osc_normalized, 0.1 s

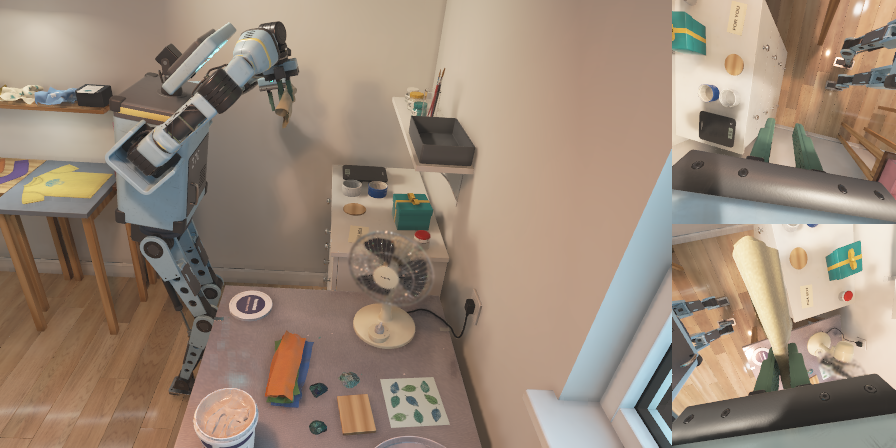R 410 -16 646, 25 0 -97, 97 0 25, 14. L 333 301 510, 21 -15 -97, -98 1 -21, 26. Base. Camera 588 -1616 1129, 1 86 -52, 100 3 6

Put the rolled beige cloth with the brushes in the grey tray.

[0.000, 0.000, 0.000, 0.000, 0.000, 0.000, 0.82, 0.000, 0.000, 0.000, 0.000, 0.000, 0.000, 0.53, 0.008, 0.011, 0.000]
